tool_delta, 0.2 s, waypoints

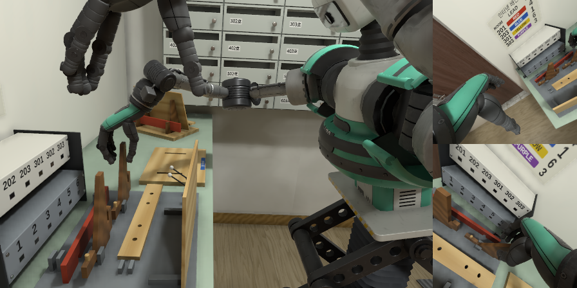R -221 286 697, 4 100 -1, -99 4 -11, 26, tips 15 27 124, 21 68 125, 4 67 125, -12 68 122, -28 70 109. L -76 48 330, 1 100 0, 100 -1 -1, 96, tips 15 12 123, 21 -106 124, 4 -106 125, -13 -107 122, -28 -104 102. Base. Camera 423, 2 32 95, 100 -5 0

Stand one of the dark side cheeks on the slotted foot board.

R500501527500500500501t500500500i500500499m500500500r500500500l500499500 L500500500 B500500500
